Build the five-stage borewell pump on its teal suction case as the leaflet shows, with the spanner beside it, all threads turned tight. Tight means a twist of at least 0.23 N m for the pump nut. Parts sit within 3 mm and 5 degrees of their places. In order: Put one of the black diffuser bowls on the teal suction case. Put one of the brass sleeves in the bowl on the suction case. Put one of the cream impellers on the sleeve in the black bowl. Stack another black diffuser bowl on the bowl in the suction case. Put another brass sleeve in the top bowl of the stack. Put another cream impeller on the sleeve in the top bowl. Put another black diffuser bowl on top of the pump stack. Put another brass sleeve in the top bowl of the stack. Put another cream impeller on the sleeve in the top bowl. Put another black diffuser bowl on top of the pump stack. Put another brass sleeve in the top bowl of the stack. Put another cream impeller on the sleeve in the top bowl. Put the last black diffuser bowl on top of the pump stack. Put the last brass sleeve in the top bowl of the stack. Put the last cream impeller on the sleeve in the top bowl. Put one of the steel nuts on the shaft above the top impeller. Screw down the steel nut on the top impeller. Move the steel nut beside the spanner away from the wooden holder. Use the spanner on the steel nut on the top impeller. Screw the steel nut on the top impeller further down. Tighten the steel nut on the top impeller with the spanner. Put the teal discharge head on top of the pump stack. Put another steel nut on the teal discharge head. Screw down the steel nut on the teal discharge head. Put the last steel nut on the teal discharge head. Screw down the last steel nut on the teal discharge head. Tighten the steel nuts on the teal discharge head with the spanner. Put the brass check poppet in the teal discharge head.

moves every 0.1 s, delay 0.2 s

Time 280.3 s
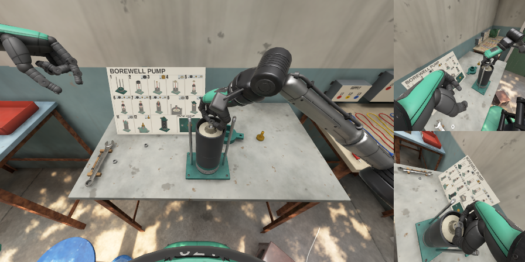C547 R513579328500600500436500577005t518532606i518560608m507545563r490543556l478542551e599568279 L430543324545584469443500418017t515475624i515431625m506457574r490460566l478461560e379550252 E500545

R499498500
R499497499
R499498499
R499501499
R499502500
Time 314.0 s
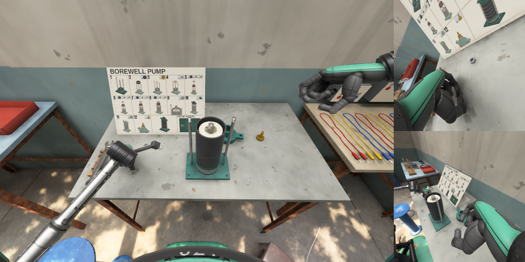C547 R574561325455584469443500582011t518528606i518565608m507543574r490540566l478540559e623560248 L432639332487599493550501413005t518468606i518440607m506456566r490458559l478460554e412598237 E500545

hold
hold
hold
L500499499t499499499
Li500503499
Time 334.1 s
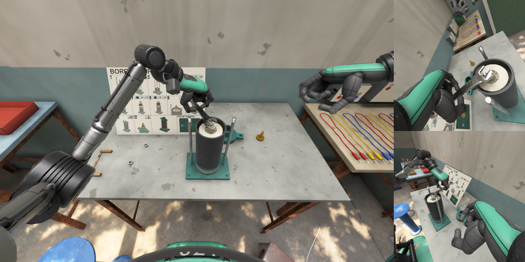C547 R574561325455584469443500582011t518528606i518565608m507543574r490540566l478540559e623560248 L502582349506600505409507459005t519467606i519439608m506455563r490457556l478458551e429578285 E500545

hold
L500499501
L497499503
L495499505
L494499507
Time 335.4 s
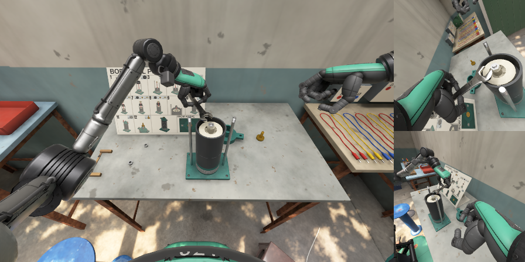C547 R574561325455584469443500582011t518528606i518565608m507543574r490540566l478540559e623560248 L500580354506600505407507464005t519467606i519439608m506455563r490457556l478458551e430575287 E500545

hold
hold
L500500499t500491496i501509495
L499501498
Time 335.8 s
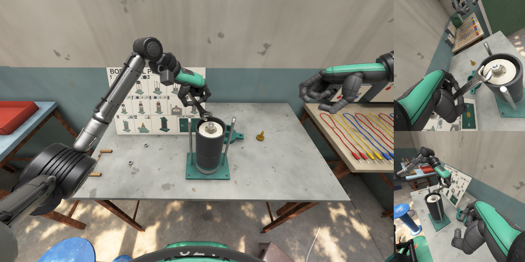C547 R574561325455584469443500582011t518528606i518565608m507543574r490540566l478540559e623560248 L500580354506600505407507464005t519467606i519439608m506455563r490457556l478458551e430575288 E500545

L498503497
L498503496
L498503496
L499502496
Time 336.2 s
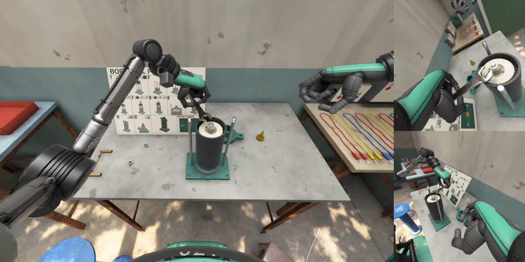C547 R574561325455584469443500582011t518528606i518565608m507543574r490540566l478540559e623560248 L500581353506600505407507464005t518467606i518439607m506455563r490457556l478458551e430575287 E500545

L500502496
L501501496
L501500497
L502499497
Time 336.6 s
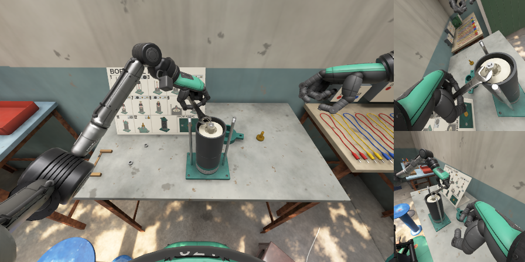C547 R574561325455584469443500582011t518528606i518565608m507543574r490540566l478540559e623560248 L499582352506600505407507464005t518467606i518439607m506455563r490457556l478458551e429576286 E500545

L503499496
L500499500
hold
hold
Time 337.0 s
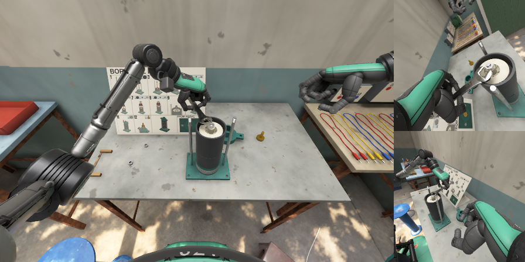C547 R574561325455584469443500582011t518528606i518565608m507543574r490540566l478540559e623560248 L500582351506600505407507464005t518467606i518439607m506455563r490457556l478458551e429577285 E500545

hold
hold
hold
hold
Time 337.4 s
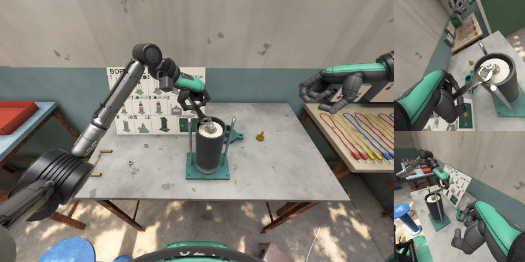C547 R574561325455584469443500582011t518528606i518565608m507543574r490540566l478540559e623560248 L500582351506600505407507464005t518467606i518439607m506455563r490457556l478458551e429577286 E500545

L500498501501501500500
L500498502t501492496i502508496
L501499502500502500500
L503500502500503500500
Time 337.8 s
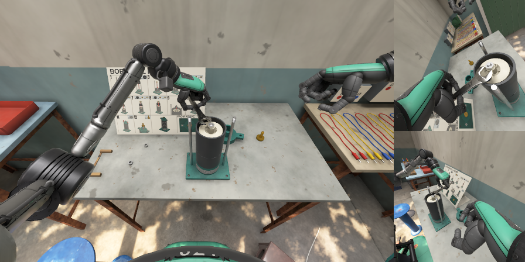C547 R574561325455584469443500582011t518528606i518565608m507543574r490540566l478540559e623560248 L500582352506600506407507465005t518467606i518439607m506455563r490457556l478458551e429577286 E500545

L504499501500504500500i501508496
L504499501500504500500
L504499501500504500500
L504500501500504500500
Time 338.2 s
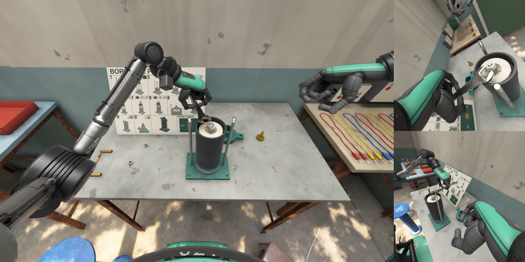C547 R574561325455584469443500582011t518528606i518565608m507543574r490540566l478540559e623560248 L501582352506600505405507469005t518467606i519439607m506455563r490457556l478458551e430576287 E500545

L505499501500504500500
L504499501500504500500
L504499501500504500500
L504500501500504500500
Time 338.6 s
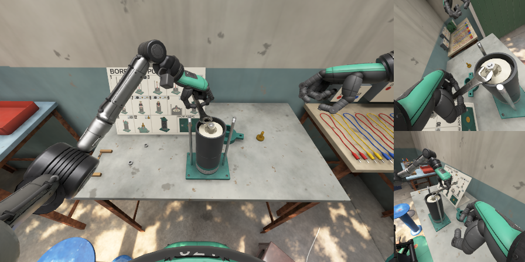C547 R574561325455584469443500582011t518528606i518565608m507543574r490540566l478540559e623560248 L503582353506600505404507475005t518467606i518439607m506455563r490457556l478458551e432575288 E500545

L504500501500504500500
L504499501500503500500
L504499501499503500500
L504499501499504500500
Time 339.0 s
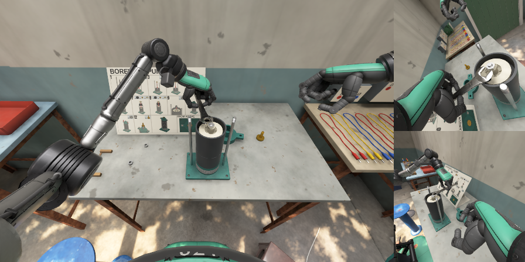C547 R574561325455584469443500582011t518528606i518565608m507543574r490540566l478540559e623560248 L504582354506600504402507481005t518467606i518439607m506455563r490457556l478458551e434573290 E500545

L504499500500504500500
L503499499500503500500
L503499498
L502499497
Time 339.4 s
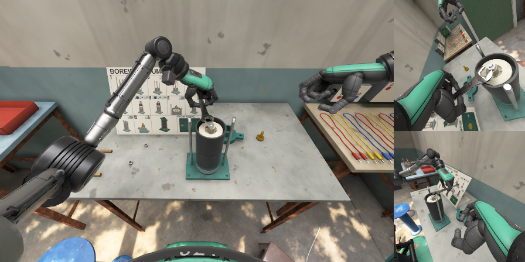C547 R574561325455584469443500582011t518528606i518565608m507543574r490540566l478540559e623560248 L506582354506600503401507485005t518467606i518439607m506455563r490457556l478458551e435572291 E500545

L502499496
L501500496
L501499496
L500499500
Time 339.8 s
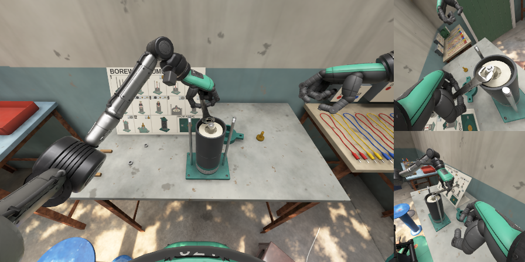C547 R574561325455584469443500582011t518528606i518565608m507543574r490540566l478540559e623560248 L507582353506600503401507486005t518467606i518439607m506455563r490457556l478458551e436572291 E500545

hold
hold
hold
hold
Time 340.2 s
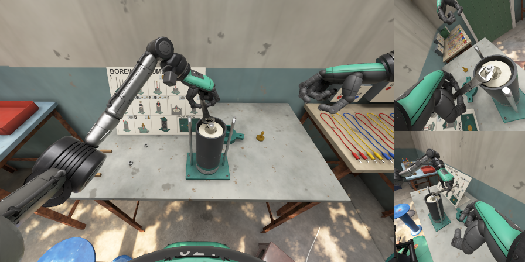C547 R574561325455584469443500582011t518528606i518565608m507543574r490540566l478540559e623560248 L507582353506600503401507486005t518467606i518439607m506455563r490457556l478458551e436572291 E500545

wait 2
L499499501501500500500t501490495i502509495
L498498502501501500500
L498498503502501500500
L499499503503501500500
hold
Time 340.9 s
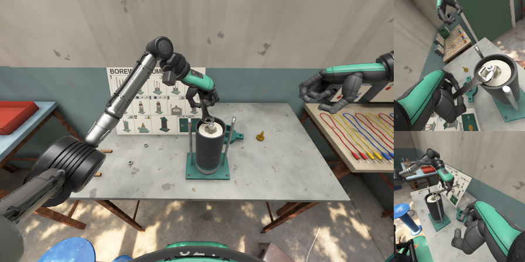C547 R574561325455584469443500582011t518528606i518565608m507543574r490540566l478540559e623560248 L506582353506600504401507487004t518467606i519439607m506455563r490457556l478458551e435572291 E500545

L500499498
L501499496
L502499495
L500499500
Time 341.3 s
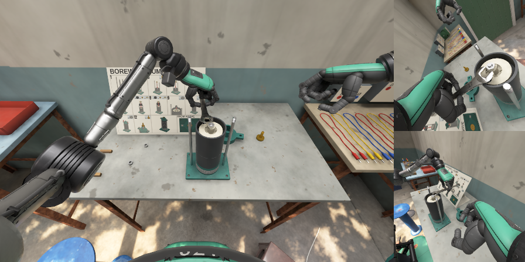C547 R574561325455584469443500582011t518528606i518565608m507543574r490540566l478540559e623560248 L506582354506600506401507487004t518467606i519439607m506455563r490457556l478458551e435572291 E500545

hold
hold
hold
hold
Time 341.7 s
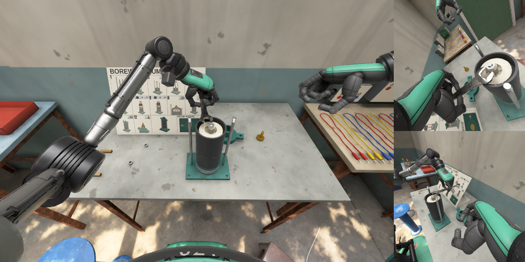C547 R574561325455584469443500582011t518528606i518565608m507543574r490540566l478540559e623560248 L506582354506600506401507487004t518467606i519439607m506455563r490457556l478458551e435572291 E500545

hold
L501499501500502500500
L503499502501503500500
L505499502501505500500
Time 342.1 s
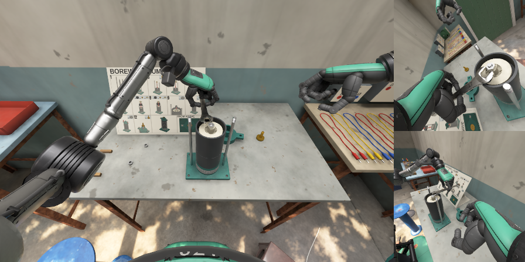C547 R574561325455584469443500582011t518528606i518565608m507543574r490540566l478540559e623560248 L506582354506600506401507488004t518467606i519439607m506455563r490457556l478458551e435572291 E500545

L507500501500506500500e503492505
L508500500500508500500e502490506
L508499500501508500500e502490506
L509499500501507500500e506492505
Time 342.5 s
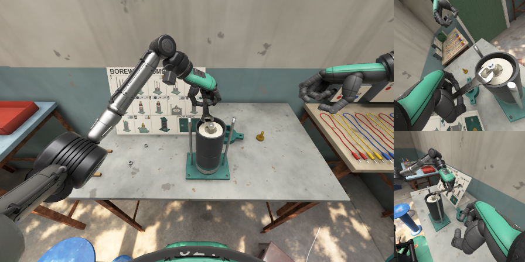C547 R574561325455584469443500582011t518528606i518565608m507543574r490540566l478540559e623560248 L509582355507600506400507497004t518467606i519439607m506455563r490457556l478458551e437569293 E500545

L509498501501507500500
L508499500500507500500
L507499500500506500500
L506499500500504500500
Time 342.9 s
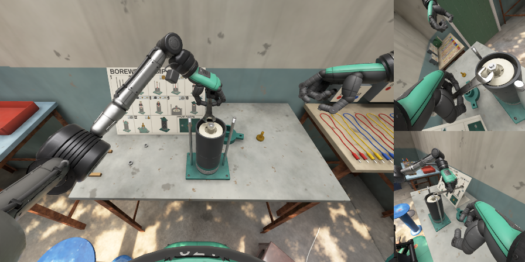C547 R574561325455584469443500582011t518528606i518565608m507543574r490540566l478540559e623560248 L513582355507600506400507507004t518467606i519439607m506455563r490457556l478458551e440566295 E500545

L503500500500503500500
L501500500
hold
hold
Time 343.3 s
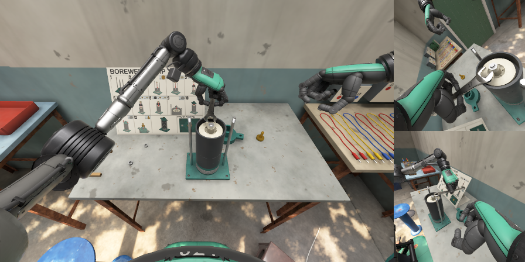C547 R574561325455584469443500582011t518528606i518565608m507543574r490540566l478540559e623560248 L514582355507600506401507512004t518467606i519439607m506455563r490457556l478458551e442565295 E500545

hold
L501499499501501499500t502491496
L501499499502502499500
Li500508496
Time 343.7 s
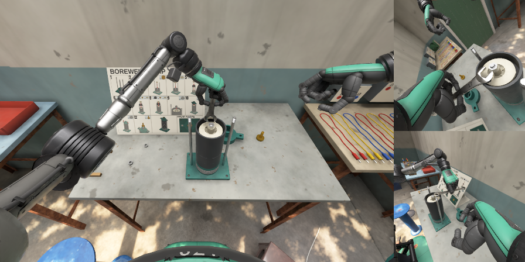C547 R574561325455584469443500582011t518528606i518565608m507543574r490540566l478540559e623560248 L514582355508600506401507512004t518467606i519439607m506455563r490457556l478458551e442565296 E500545

L500499498501502500500
L500499497
L501499496t501492497
L501500496
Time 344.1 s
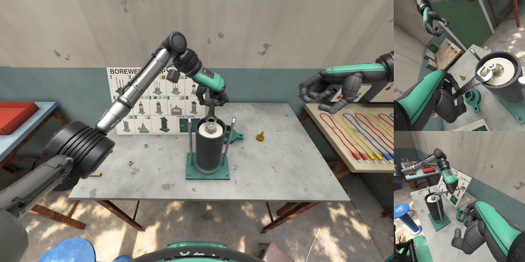C547 R574561325455584469443500582011t518528606i518565608m507543574r490540566l478540559e623560248 L515582355509599508401507515005t518467606i518439607m506455563r490457556l478458551e442565295 E500545

L500500496
L500499496
L500499495
L500499500
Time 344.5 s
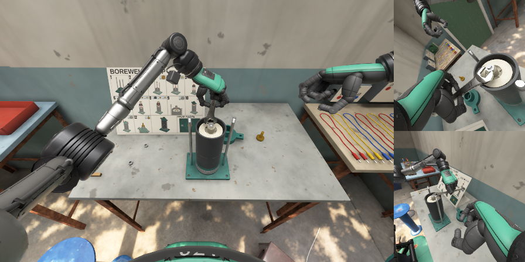C547 R574561325455584469443500582011t518528606i518565608m507543574r490540566l478540559e623560248 L515582353509599508401507515005t518467607i518440607m506455563r490457556l478458551e441566295 E500545

hold
hold
hold
hold
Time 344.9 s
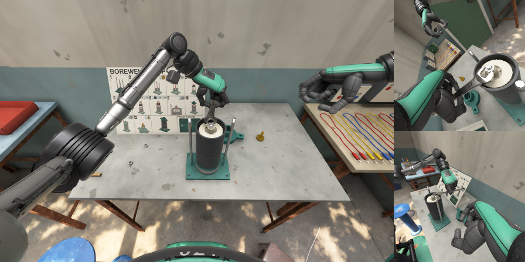C547 R574561325455584469443500582011t518528606i518565608m507543574r490540566l478540559e623560248 L515582353509599508401507515005t518467607i518440607m506455563r490457556l478458551e441566295 E500545

Lt502491495i501507497
hold
L499500500500501500500
L497500500
L495499501499500500500
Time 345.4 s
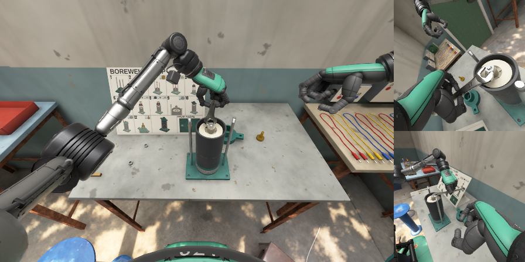C547 R574561325455584469443500582011t518528606i518565608m507543574r490540566l478540559e623560248 L515582353509599508401507515005t518467606i518439607m506455563r490457556l478458551e441566295 E500545

L494499500499497500500
L494499500500494500500
L494500499500493500500
L494499500500494500500
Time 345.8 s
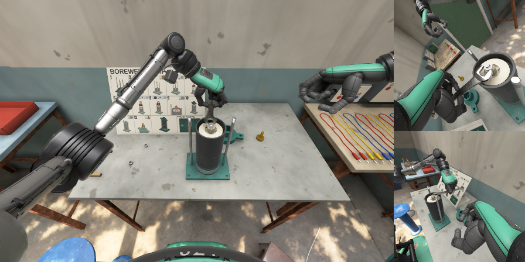C547 R574561325455584469443500582011t518528606i518565608m507543574r490540566l478540559e623560248 L513582353508599507401507513005t519467606i518439607m506455563r490457556l478458551e440567294 E500545

L494499500500494500500e489501498
L494500499500494500500e488501498
L494500499500494500500
L494500499500494500500
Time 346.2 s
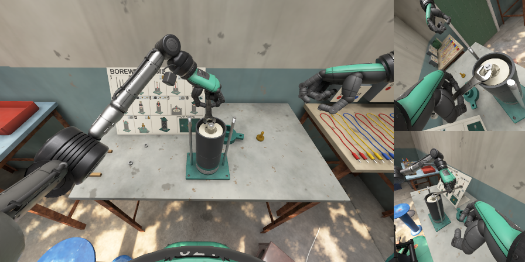C547 R574561325455584469443500582011t518528606i518565608m507543574r490540566l478540559e623560248 L511582354508599508400507504005t519467606i518439607m506455563r490457556l478458551e435568293 E500545

L495499499500494500500
L495499498500493500500
L495499498500493500500
L495499497500493500500
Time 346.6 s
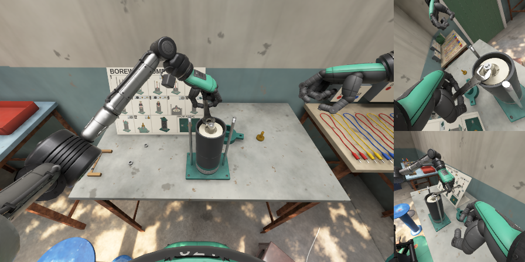C547 R574561325455584469443500582011t518528606i518565608m507543574r490540566l478540559e623560248 L509582353507599508400507497005t519467606i518439607m506455563r490457556l478458551e433569292 E500545

L495499497500493500500
L495498497500493500500
L495499497500494500500
L496499497500494500500
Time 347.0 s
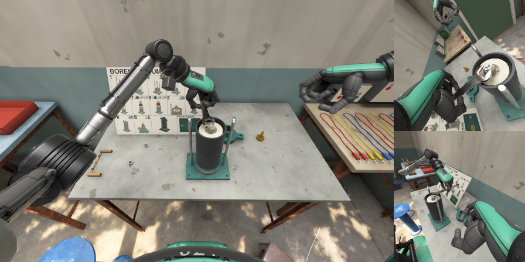C547 R574561325455584469443500582011t518528606i518565608m507543574r490540566l478540559e623560248 L506582353506599509401507487005t518467606i518439607m506455563r490457556l478458551e430571290 E500545

L496499497500493500500
L496499497500493500500
L496499497500493500500
L497499497500493500500
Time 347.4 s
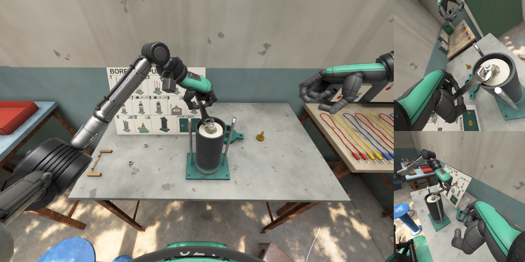C547 R574561325455584469443500582011t518528606i518565608m507543574r490540566l478540559e623560248 L504582352505599510403508476005t518467606i518439607m506455563r490457556l478458551e427572288 E500545

L497499497500493500500
L498499497500495500500
L500499497500496500500
L502499497501499500500
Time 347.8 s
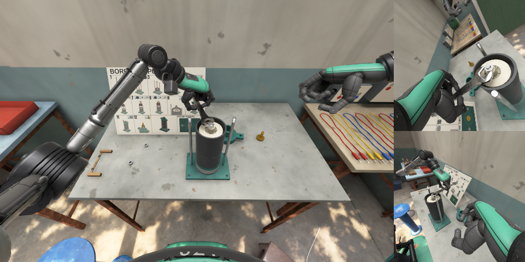C547 R574561325455584469443500582011t518528606i518565608m507543574r490540566l478540559e623560248 L502582351505599510406508467005t518467606i518439607m506455563r490457556l478458551e426574287 E500545

L505500498501503501500
L506500498500506501500
L507499497500507500500
L500499499500500500500
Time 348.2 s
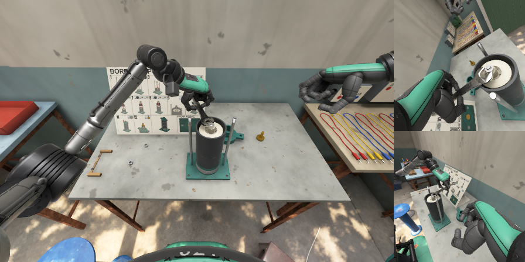C547 R574561325455584469443500582011t518528606i518565608m507543574r490540566l478540559e623560248 L503582351504599511406508466005t517467606i518439607m506455563r490457556l478458551e426574287 E500545

hold
hold
Lt501492497
hold
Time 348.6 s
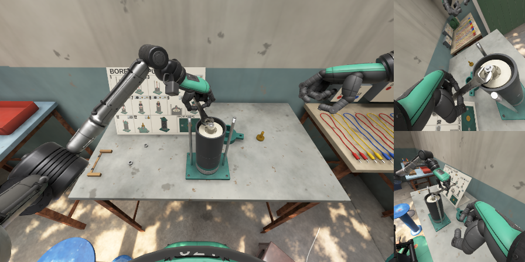C547 R574561325455584469443500582011t518528606i518565608m507543574r490540566l478540559e623560248 L503582351504599510406507468005t518467606i518439608m506455563r490457556l478458551e426573287 E500545

hold
L499499502
L496499505500499500500t501491496i502509495
L493499504500496500500t501490496
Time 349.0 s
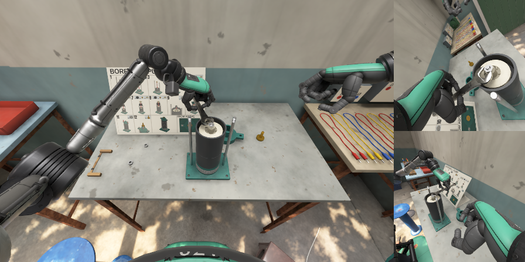C547 R574561325455584469443500582011t518528606i518565608m507543574r490540566l478540559e623560248 L503582351504599510406507468005t518467606i518439608m506455563r490457556l478458551e426573287 E500545

L492499500500493500500i502510495
L490499497500490500500
L488499495500487500500
L488499494500486500500
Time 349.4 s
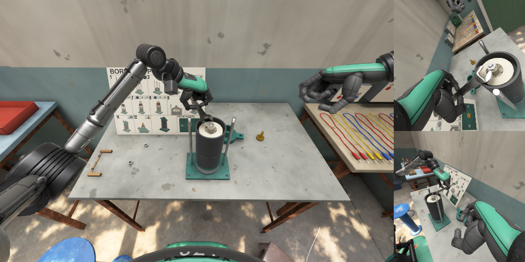C547 R574561325455584469443500582011t518528606i518565608m507543574r490540566l478540559e623560248 L501582352504599510407507464004t518466607i518440607m506455563r490457556l478458551e425573287 E500545

L488499493500487500500
L489500493500487501500
L490500492500486501500
L491500491500486500500
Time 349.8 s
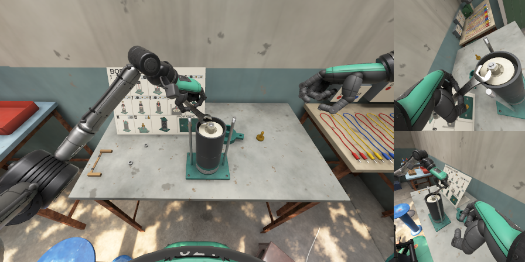C547 R574561325455584469443500582011t518528606i518565608m507543574r490540566l478540559e623560248 L496582350502599511417508445004t519467607i518440607m506455563r490457556l478458551e419576283 E500545

L490500491500487500500
L490500491500487501500
L491499490500487501500t500489494
L492499489500487500500
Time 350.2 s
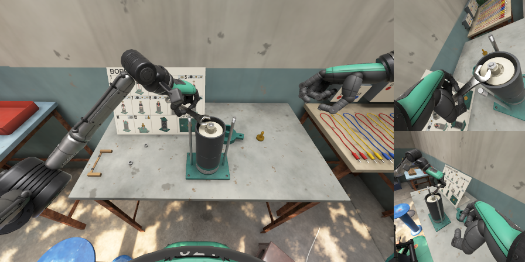C547 R574561325455584469443500582011t518528606i518565608m507543574r490540566l478540559e623560248 L492582347500599511427507432004t519467607i518441607m506455563r490457556l478458551e417577280 E500545

L493500489500487500500
L493500489500487501500t499491495i501507497
L494499489500487501500t499494496i501504498m500500501r500501501l500500501
L495499491500489500500t498496497i500502499m500501503r500501502l501501502
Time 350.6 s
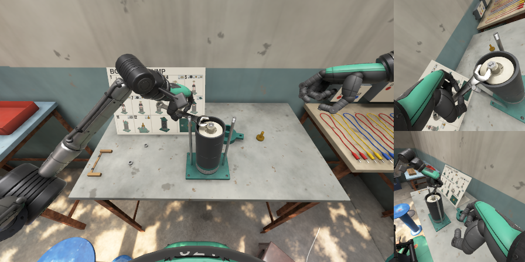C547 R574561325455584469443500582011t518528606i518565608m507543574r490540566l478540559e623560248 L488582342498599511443507418004t519467607i518441607m506455563r490457556l478458551e415579277 E500545

L496499493500492500500m500501504r500501503l501501503
L497500495500495501500
L498500497500497501500m500500502r500501503l500501502
Lm500500502
